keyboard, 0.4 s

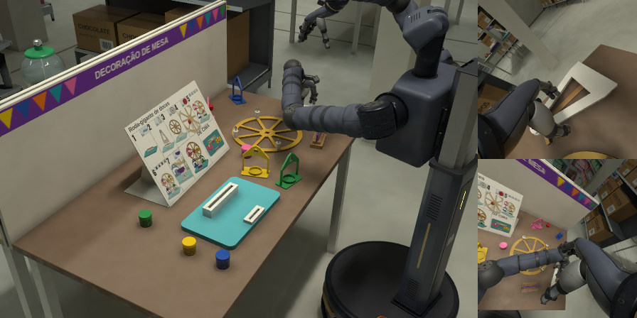R 266 617 1718, 1 100 -7, -70 5 71, 96, tips 15 -12 123, 21 106 124, 4 106 125, -13 107 122, -28 104 102. L 297 980 1958, 0 100 0, -65 0 -76, 67, tips 15 -6 124, 24 -87 125, 6 -88 125, -10 -40 66, -22 -39 59. Base. Camera 1049, 0 54 84, 100 0 0

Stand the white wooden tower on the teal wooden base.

L> f30 x37 thumb 0 -11 0 index 0 15 0 middle 0 14 0
